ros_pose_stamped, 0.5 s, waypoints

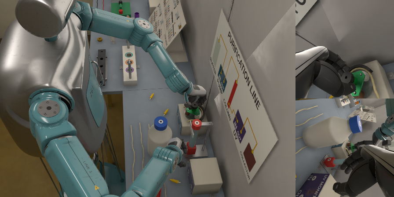R 428 -201 179, 47 -4 -88, 8 100 0, 35, tips 15 22 124, 21 72 125, 4 71 125. L 528 67 144, 0 0 -100, -91 -42 0, 29, tips 15 -24 125, 21 -69 125, 4 -68 126. Base. Camera 252 -710 1146, 6 64 -77, 100 -8 1
right_pose: {position: {x: 0.4276, y: -0.2014, z: 0.1792}, orientation: {x: 0.040, y: 0.969, z: -0.011, w: 0.242}}
right_gripper: {position: 0.0350}
right_thumb: {thumb_x: 0.0152, thumb_y: 0.0217, thumb_z: 0.1241}
right_index: {index_x: 0.0211, index_y: 0.0720, index_z: 0.1251}
right_middle: {middle_x: 0.0042, middle_y: 0.0714, middle_z: 0.1253}
left_pose: {position: {x: 0.5279, y: 0.0667, z: 0.1442}, orientation: {x: -0.844, y: 0.537, z: 0.000, w: 0.001}}
left_gripper: {position: 0.0291}
left_thumb: {thumb_x: 0.0145, thumb_y: -0.0244, thumb_z: 0.1246}
left_index: {index_x: 0.0211, index_y: -0.0692, index_z: 0.1254}
left_middle: {middle_x: 0.0042, middle_y: -0.0680, middle_z: 0.1256}
base: {forward: 0.0000, left: 0.0000, turn_left: 0.000}

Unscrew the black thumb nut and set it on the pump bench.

right_pose: {position: {x: 0.4285, y: -0.2009, z: 0.1798}, orientation: {x: 0.041, y: 0.969, z: -0.011, w: 0.242}}
right_thumb: {thumb_x: 0.0153, thumb_y: 0.0210, thumb_z: 0.1243}
right_index: {index_x: 0.0210, index_y: 0.0711, index_z: 0.1254}
right_middle: {middle_x: 0.0042, middle_y: 0.0716, middle_z: 0.1254}
left_pose: {position: {x: 0.5259, y: 0.0668, z: 0.1442}, orientation: {x: -0.457, y: 0.889, z: 0.003, w: -0.003}}
left_gripper: {position: 0.0360}
left_thumb: {thumb_x: 0.0146, thumb_y: -0.0210, thumb_z: 0.1246}
left_index: {index_x: 0.0211, index_y: -0.0710, index_z: 0.1254}
left_middle: {middle_x: 0.0043, middle_y: -0.0721, middle_z: 0.1255}
base: {forward: -0.0007, left: -0.0003, turn_left: 0.000}
